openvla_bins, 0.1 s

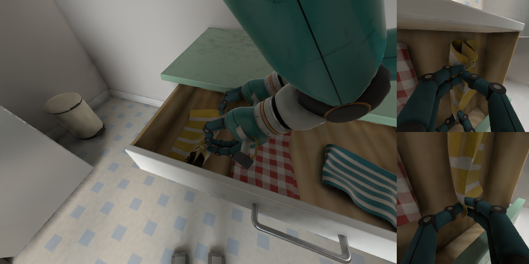R 90 -68 431, -57 25 78, -75 -56 -36, 0, tips 0 -8 143, 12 8 145, -12 9 146. L 32 27 335, -54 32 78, -75 -61 -26, 0, tips 0 5 143, 12 -8 145, -12 -7 145. Base. Head 0 52. Camera 1038, 0 -62 -78

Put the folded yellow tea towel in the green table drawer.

130 130 129 128 128 128 0 128 128 128 128 128 128 128 128 128 130 130 129 128 128 128 0 128 128 128 128 128 128 128 128 128 128 128 128 128 128
